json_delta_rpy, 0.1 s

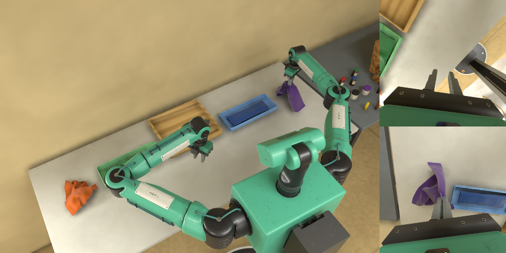R 720 -613 196, -1 -1 -100, -35 94 -1, 3. L 461 113 280, 0 0 -100, -86 -51 0, 29. Base. Camera -326 536 1566, 58 -28 -77, -46 -89 -2

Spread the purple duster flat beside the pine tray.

{"right": {"position": {"x": -0.4, "y": -0.3, "z": 3.0}, "grip": 0.05}, "left": {"position": {"x": 0.2, "y": -0.1, "z": 2.4}}}
